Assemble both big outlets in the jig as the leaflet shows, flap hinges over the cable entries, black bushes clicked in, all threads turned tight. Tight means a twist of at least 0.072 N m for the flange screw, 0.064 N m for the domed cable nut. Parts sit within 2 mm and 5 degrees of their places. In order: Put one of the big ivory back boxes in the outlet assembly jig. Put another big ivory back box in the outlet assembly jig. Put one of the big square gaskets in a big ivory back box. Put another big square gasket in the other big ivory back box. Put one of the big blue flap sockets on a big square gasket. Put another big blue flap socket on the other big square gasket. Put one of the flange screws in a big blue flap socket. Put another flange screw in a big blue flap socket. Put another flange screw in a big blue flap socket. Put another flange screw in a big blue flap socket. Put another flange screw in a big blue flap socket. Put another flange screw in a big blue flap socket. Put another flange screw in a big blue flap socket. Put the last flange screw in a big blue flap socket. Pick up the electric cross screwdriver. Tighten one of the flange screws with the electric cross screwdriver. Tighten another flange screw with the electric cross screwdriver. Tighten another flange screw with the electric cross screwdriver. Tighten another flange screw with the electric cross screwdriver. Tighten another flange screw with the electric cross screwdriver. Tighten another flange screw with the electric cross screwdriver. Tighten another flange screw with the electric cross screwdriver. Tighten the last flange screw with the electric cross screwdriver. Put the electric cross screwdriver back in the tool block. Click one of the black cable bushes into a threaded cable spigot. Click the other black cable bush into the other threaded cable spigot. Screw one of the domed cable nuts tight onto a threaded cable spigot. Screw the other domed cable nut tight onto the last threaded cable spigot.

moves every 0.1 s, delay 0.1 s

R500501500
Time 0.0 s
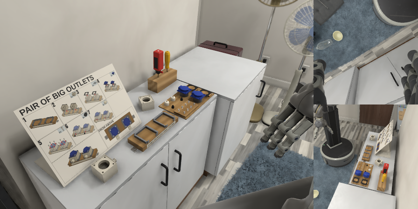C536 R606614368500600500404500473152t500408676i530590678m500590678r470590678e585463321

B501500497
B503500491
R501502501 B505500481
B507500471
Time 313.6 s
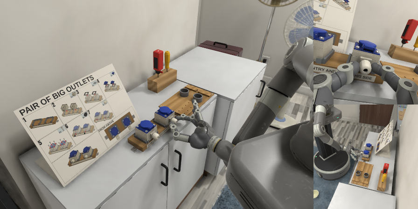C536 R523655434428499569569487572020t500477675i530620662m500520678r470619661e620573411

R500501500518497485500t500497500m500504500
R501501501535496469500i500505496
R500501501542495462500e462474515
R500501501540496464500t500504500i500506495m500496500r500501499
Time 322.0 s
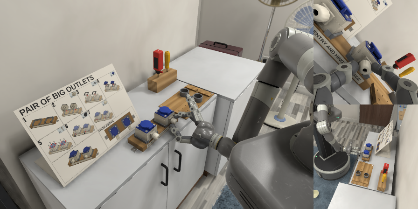C536 R522654434422500563539421548021t500474676i530624658m500519679r470620661e605565416

R499502500466504531500t500505498i500497503m500490496r500502498
R499502500459505538500t500508497i500493506m500485494r500498502
R500501499460505536500t500509497i500493506m500483494r500494504e532512488
R500501500475503521500t500509497i500492506r500493505
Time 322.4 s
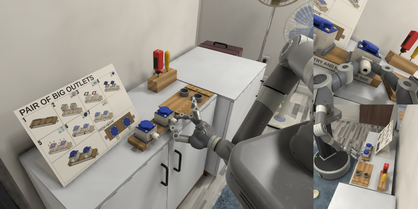C536 R522655435426498568565469569019t500476676i530622660m500519678r470619662e616572412

R500501500492500507500i500492506m500484494r500493505
Ri500492506r500492505
R500501500i500492505r500492505
Rt500507498i500495503m500488496r500495503
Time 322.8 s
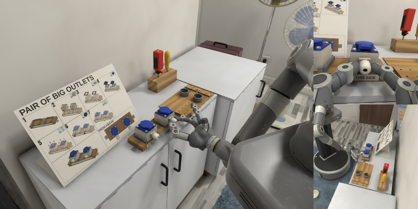C536 R522655434428500569569498572019t500476676i530612667m500518678r470610669e620574410

R500501500500501499500t500502499i500501499m500496498r500502499
R500501499503501497500t500499500i500506496m500501500r500506497
R501501500519498484500t500498500m500502500r500505497
R501501500535495469500t500497500i500503498m500503500
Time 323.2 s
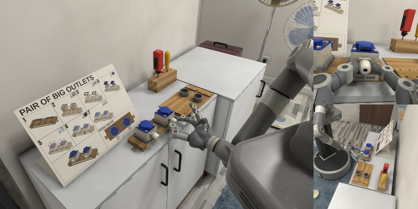C536 R522655434429500570570495571021t500475676i530610668m500520679r470609669e620574410

R500501500542495462500t500497500
R500501501540496464500t500505500i500512490m500498499r500514489e463474513
R500501501523498478500t500505500m500498499
R499501501504500496500t500505500
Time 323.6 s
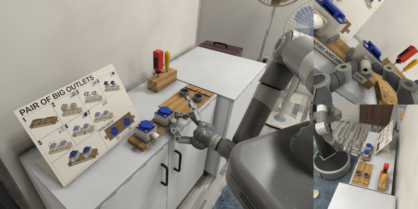C536 R522655434423499564543426552025t500473676i530615665m500522679r470614666e606566416

R500501500483502516500t500501499i500503497m500495498
R500502500466504532500t500504498i500497503m500489497r500498501
R500501500458505538500t500508497i500494505m500484495r500493506e537516487
R500501499460505535500t500506498i500495504m500488496r500494505
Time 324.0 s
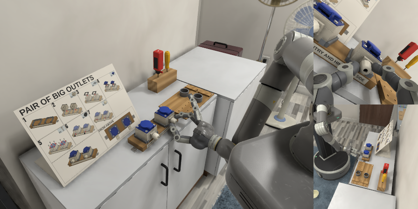C536 R522655434425498566557448563021t500476676i530623658m500520678r470623658e612570414

R499501499475503521500t500502500i500501499m500497499r500501499
R500501499495500505500t500499500i500505496m500502500r500505496
R501502501518497485500t500497500m500503500
R501502501536495469500m500503500e470480514
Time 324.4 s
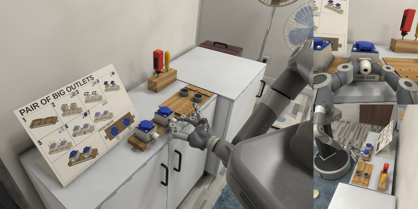C536 R522655434428500570570495572022t500476676i530621659m500521678r470621660e621574410

R500501501542495462500
R499500501540496464500t500504500i500501499m500495500r500501499
R500500500524498478500
R500501500505500495500t500505500
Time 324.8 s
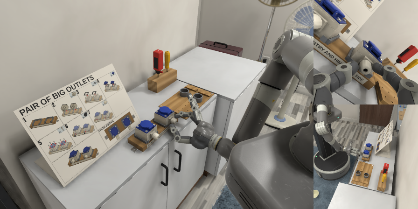C536 R522655434423499564544427552025t500474676i530624657m500522678r470624658e607566415

R500501500483502516500t500501499m500497498e515505496
R500502500465504532500t500505498i500496504m500491496r500497503
R500502500458505538500t500508497i500493506m500486494r500493506e534516488
R500501500460505535500t500507498i500495504m500489496r500495504
